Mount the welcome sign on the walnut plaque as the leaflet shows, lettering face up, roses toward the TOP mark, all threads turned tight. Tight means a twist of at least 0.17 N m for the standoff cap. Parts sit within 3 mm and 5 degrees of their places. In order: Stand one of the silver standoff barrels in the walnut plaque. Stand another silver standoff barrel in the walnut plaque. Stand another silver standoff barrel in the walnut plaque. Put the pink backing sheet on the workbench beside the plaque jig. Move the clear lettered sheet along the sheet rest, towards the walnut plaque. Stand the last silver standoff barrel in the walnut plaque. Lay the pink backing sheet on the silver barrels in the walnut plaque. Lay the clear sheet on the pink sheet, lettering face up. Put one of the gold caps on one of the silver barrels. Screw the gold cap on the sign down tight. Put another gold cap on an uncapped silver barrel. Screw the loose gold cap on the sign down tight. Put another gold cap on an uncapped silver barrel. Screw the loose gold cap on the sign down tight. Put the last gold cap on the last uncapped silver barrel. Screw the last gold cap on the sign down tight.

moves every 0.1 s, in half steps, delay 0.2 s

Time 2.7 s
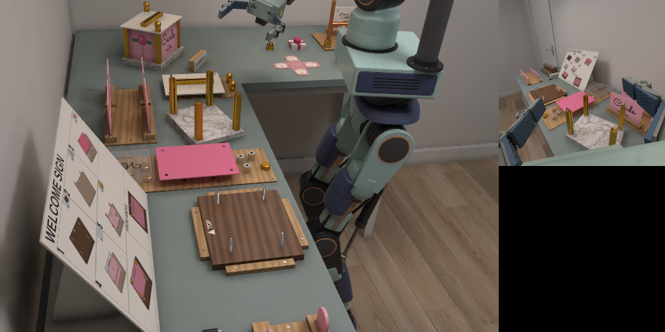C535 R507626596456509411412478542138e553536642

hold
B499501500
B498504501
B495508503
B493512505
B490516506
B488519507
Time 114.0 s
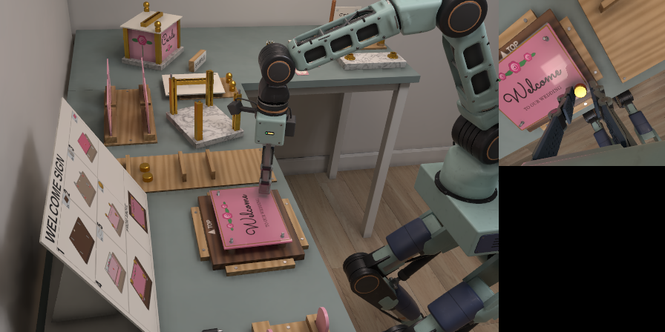C535 R522676486500600500506500600026e604576494

hold
hold
R502500502500526500500
R502500502500574500500
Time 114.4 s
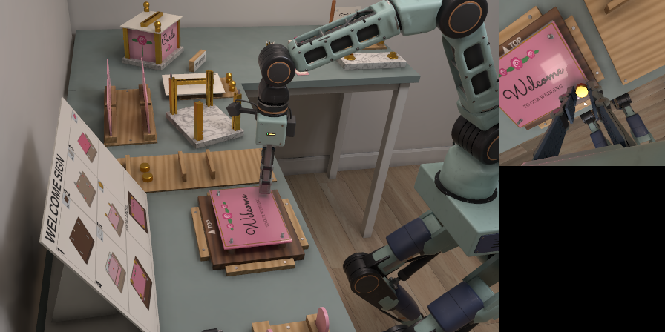C535 R522676486500600500505500600024e604576494

R502500502502608500500
R502500502502620500500
R502500502500624500500
R501500504500624500500e502506470
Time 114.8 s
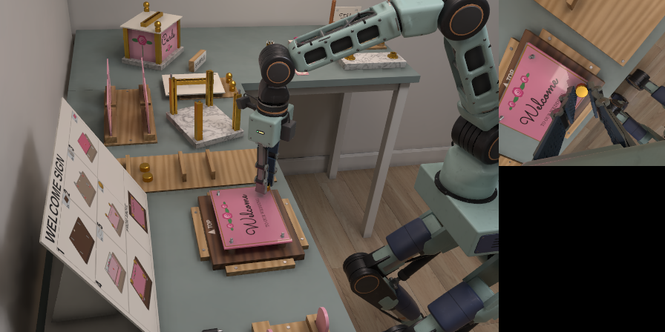C535 R522676485500600500549500587024e604576492

R501500504502622500500
R502500502502622500500
R502498502502624500500
R503498505502622500500
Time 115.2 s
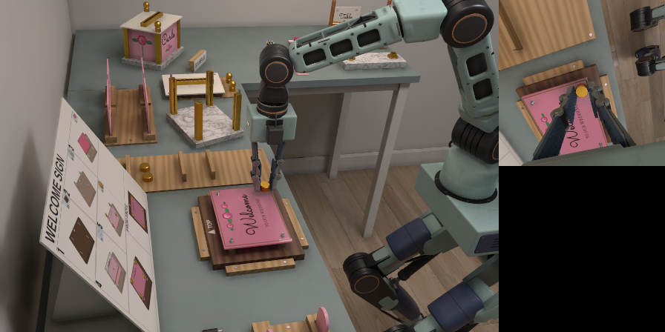C535 R522676485500600500600500505024e605577486

R503498505502620500500e503510468
R503498503500622500500
R502498502502622500500
R502498502502622500500e502516464
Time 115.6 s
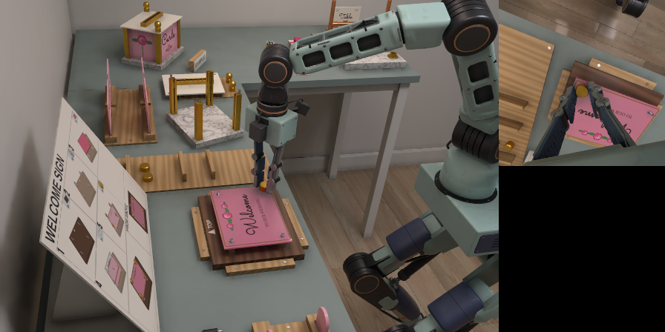C535 R522676486500600499566500425024e605579481

R502498502502622500500
R502498502502622500500
R502498502502622502500e502518462
R503498503502622502500
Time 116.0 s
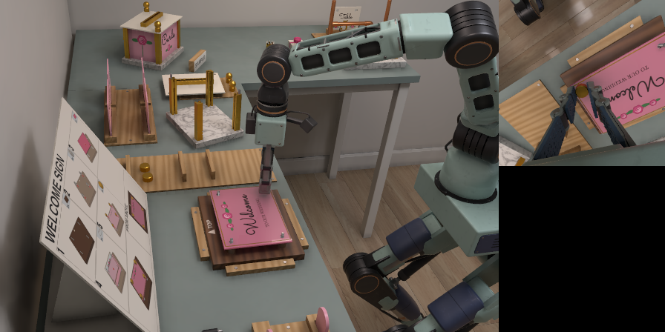C535 R522676486500600500493500400023e605582474

R503496503502624500500
R503496503502622500500e497530458
R503496503502622500500
R503496503502622500500
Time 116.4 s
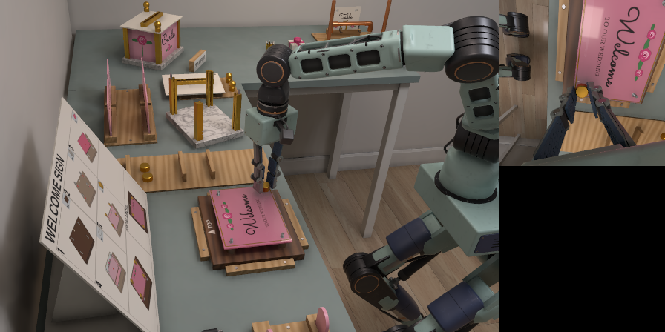C535 R522676485500600499412500453023e605586466

R503496503502624500500e496534462
R503496503502622502500
R503496503502596500500
R503496503500548500500
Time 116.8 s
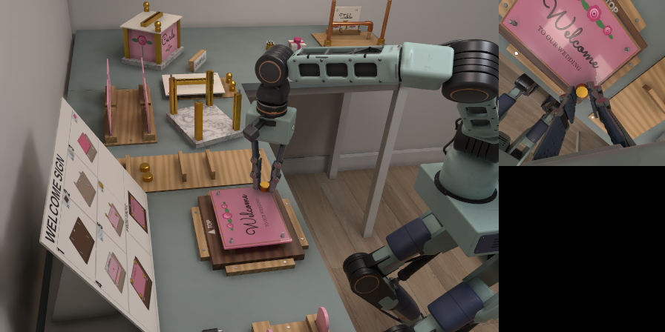C535 R521676486500600500408500540023e604593458

hold
hold
R503496503502502498510
R503496503502502498508
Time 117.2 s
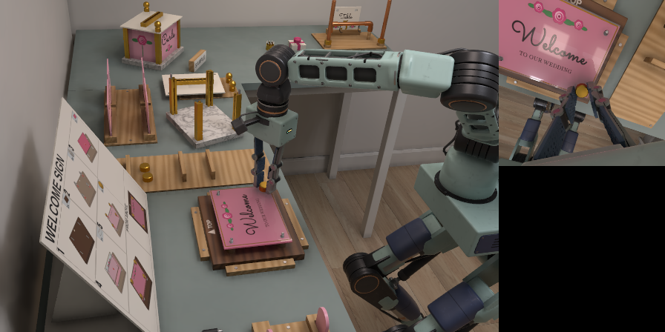C535 R521676486500600499425500567023e604596455

hold
R498500498500500500500
R500500500500492500500e498502498
R500500500500450500500e502490509
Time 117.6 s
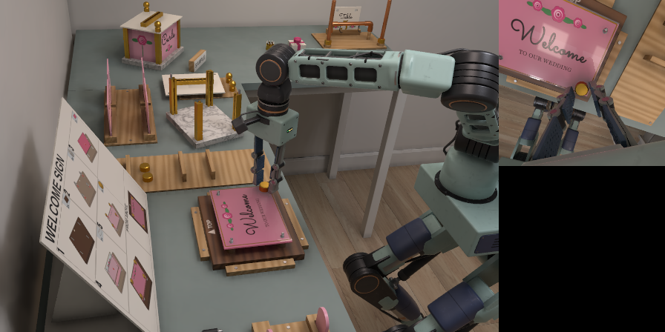C535 R522676486500600500426500567032e604596455

R500500500500406500500
R500500500498384498500
R500500500498378498500e505468536
R498500500500380500500
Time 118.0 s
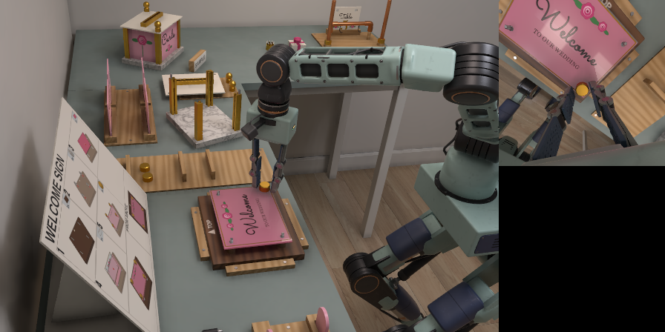C535 R522676486500600500404500526032e604593457

R500500500500380500500
R500498502500380498500e502474537
R500500500500380498500
R500500498498382498500
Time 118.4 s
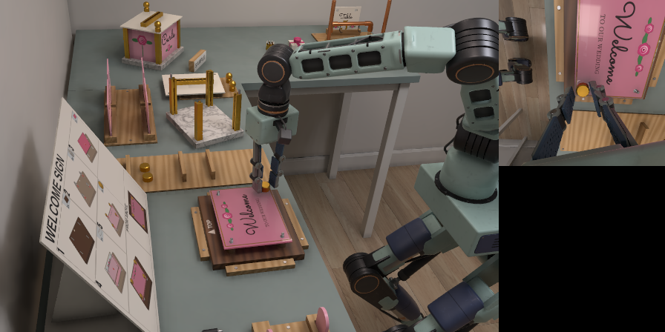C535 R522676486500600500420500440032e605587465

R500500500498380498500e501482535
R500500500500378500500
R500500500500378500500
R500498502500380498500e498488530
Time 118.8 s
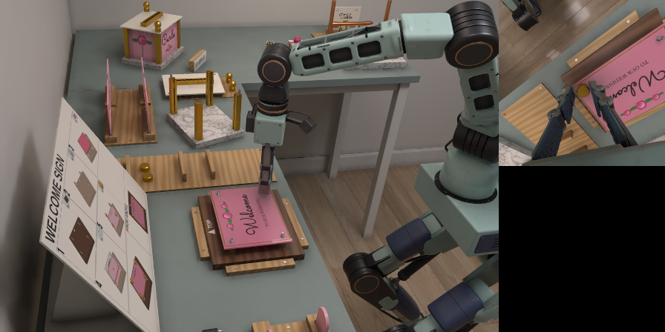C535 R522676486500600500485500401032e605582473

R498500500500380498500
R500502498498380498500
R500500502498380498500e498492526
R500500500500380500500
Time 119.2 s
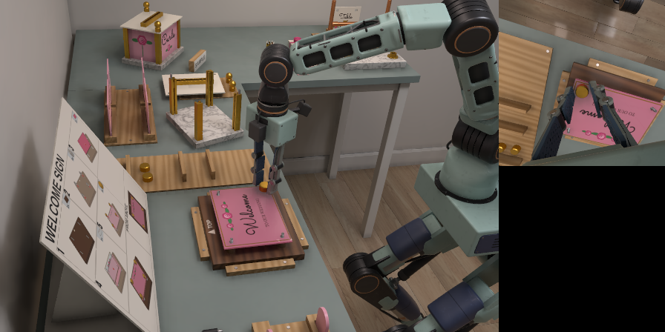C535 R522676486500600500577500436032e605579480

R500500498500380500500
R500500500500380498500
R500500500498380498500
R500500500498382498500e498496520
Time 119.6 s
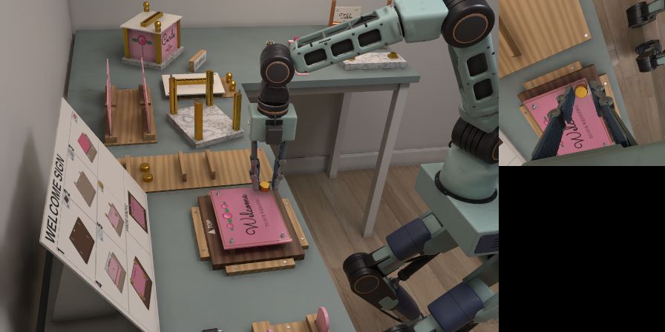C535 R522676486500600500598500520032e605577486

R500500502500380500500
R500502500500380500500
R500500500498388500481
R500500500498430500500
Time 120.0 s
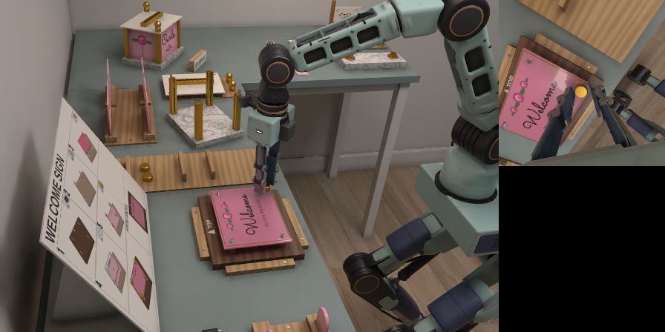C535 R522676486500600500556500583032e604576491

R500500500500474500500
hold
R502500502500508498500
R502500502500550500500e501502484
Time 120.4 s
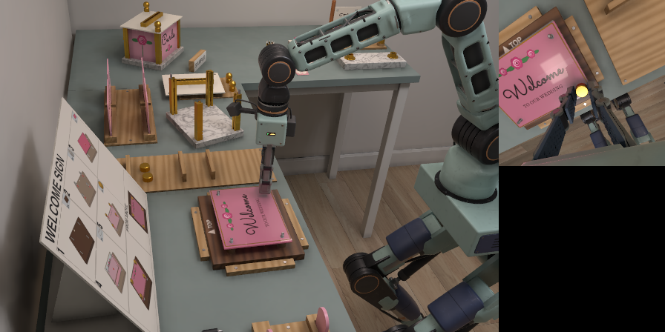C535 R522676486500600500505500600024e604576495

R502500502502596500500
R502500502502618500500
R502500502502622500500
R502500502502622500500
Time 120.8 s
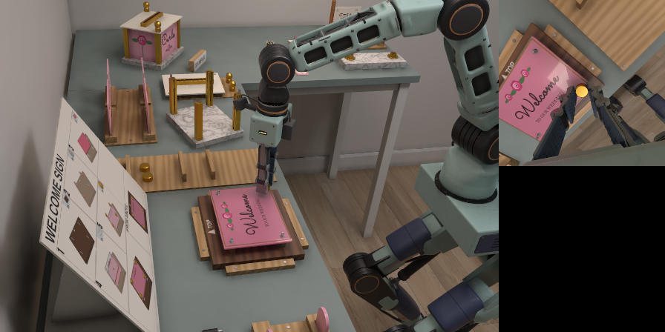C535 R522676486500600500549500587024e604576492

R502500502500622500500e502506472
R502500502500622500500
R502498502502622500500
R502498502502622500500
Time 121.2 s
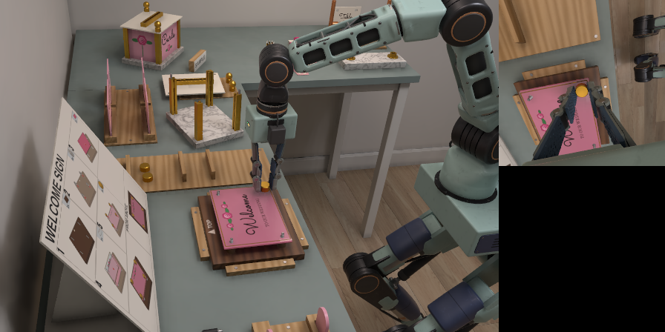C535 R522676486500600499599500516024e604577487

R503498503502622500500e505510468
R503498503502622500500
R503498503502620500500
R503498503502622500500e504512464
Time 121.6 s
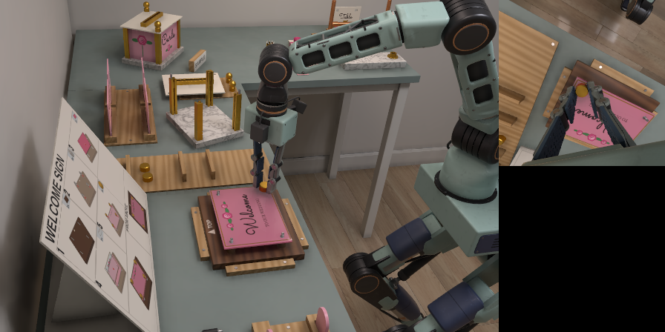C535 R522676486500600499581499441024e605579482

R503498503502622500500
R503498503502622500500
R503498503502622500500e503520460
R503496503502624500500
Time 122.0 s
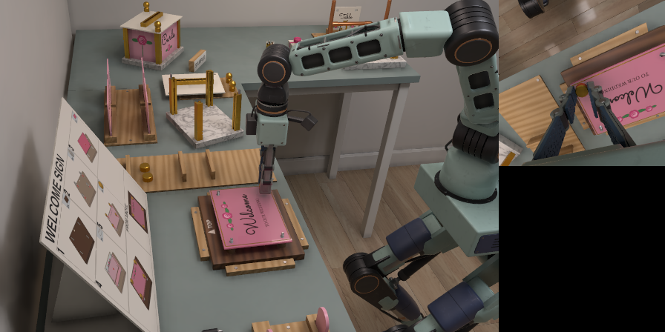C535 R521676486500600499493499400024e605581475

R503496503502624500500
R504496501502620500500e499526459
R504496501502620500500
R504496501502622500500
